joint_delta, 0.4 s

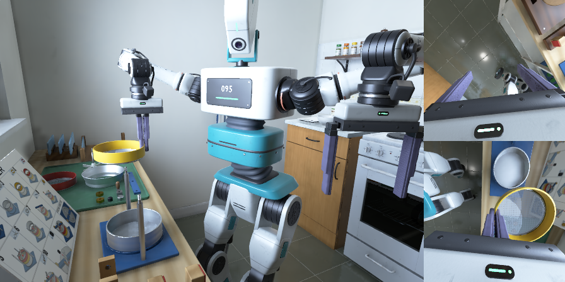R joints 120 43 -110 119 -70 82 4, 376 -167 251, 0 -1 -100, 92 -40 0, 3. L joints 42 117 -36 122 112 -87 54, 270 470 274, 0 0 -100, 64 -77 0, 128. Torso joints 367. Base. Camera 812 584 484, -69 -68 -24, -70 71 1

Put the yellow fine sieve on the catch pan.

R462312530377520467528497 L500500499500500501500500 B500500500
